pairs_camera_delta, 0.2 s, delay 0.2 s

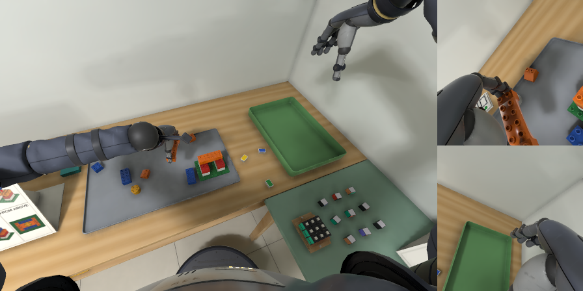R 266 -207 441, 0 59 81, -7 -80 59, 96, tips 15 -12 123, 21 106 124, 4 106 125, -13 107 122, -28 104 102. L -171 9 660, -1 59 81, -3 81 -59, 90, tips 15 5 124, 24 -100 125, 7 -100 125, -10 -41 57, -22 -41 52. Camera 665, 0 -59 -81

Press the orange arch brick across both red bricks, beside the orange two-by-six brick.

R: position x=+0 y=+0 z=+0 rotation rx=+0.0 ry=+0.0 rz=+0.1 | L: position x=+75 y=+16 z=-4 rotation rx=-0.6 ry=+21.0 rz=+28.2 grip=-15 thumb thumb_x=+1 thumb_y=-30 thumb_z=+2 index index_x=-1 index_y=+16 index_z=+2 middle middle_x=+0 middle_y=+13 middle_z=+1 ring ring_x=+0 ring_y=+0 ring_z=+0 little little_x=+0 little_y=-1 little_z=-1
